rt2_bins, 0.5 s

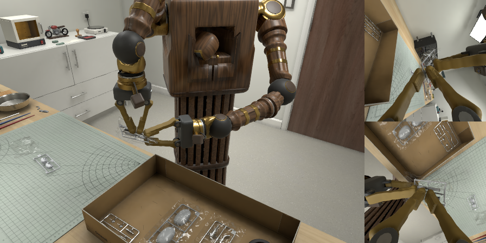R 452 -292 188, 0 -1 -100, -13 -99 1, 1. L 447 -261 152, 12 -99 0, 0 0 100, 6. Camera 1052 -271 538, -86 15 -49, 17 99 0

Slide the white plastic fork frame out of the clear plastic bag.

0 128 128 128 128 128 128 251 128 128 123 128 129 128 208
